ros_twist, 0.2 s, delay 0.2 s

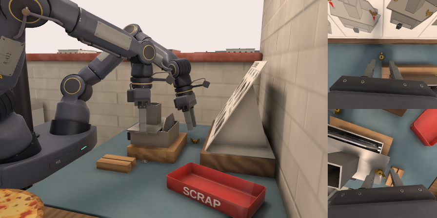R 447 -5 954, 0 0 -100, 39 -92 0, 44. L 569 198 912, 25 -2 -97, -8 -100 0, 40. Camera 719 -690 1154, -28 94 -20, 96 29 1

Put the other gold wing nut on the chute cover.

right_twist: {linear: {x: 0.067, y: -0.005, z: 0.002}, angular: {x: 0.00, y: 0.00, z: 0.00}}
right_gripper: {position: 0.044}
left_twist: {linear: {x: 0.000, y: -0.001, z: 0.000}, angular: {x: 0.00, y: 0.00, z: 0.00}}
left_gripper: {position: 0.040}
